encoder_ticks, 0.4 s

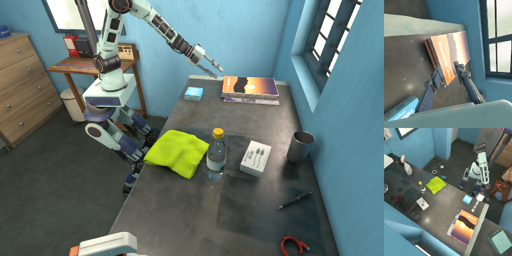R joints 35 31 58 125 59 -42 -149, 625 71 111, 80 -10 -59, 58 -8 81, 40. Torso joints 311. Base. Camera 567 -1026 614, -7 76 -64, 100 6 -3
2441,2398,2711,3469,2723,1565,353,40,311,0,0,2048

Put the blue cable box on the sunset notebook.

2518,2327,2765,3491,2840,1635,437,80,310,0,0,2048
